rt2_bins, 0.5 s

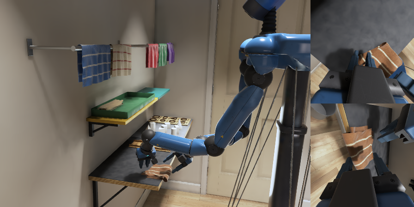R 472 61 809, 74 -1 -67, 67 -2 74, 65. L 610 94 810, 23 -41 -88, -83 -56 4, 25. Base. Camera 213 1439 1468, 24 -95 -22, -97 -25 2

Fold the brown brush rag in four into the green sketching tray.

0 128 128 128 128 128 128 80 128 128 113 127 129 127 187 128 128 128
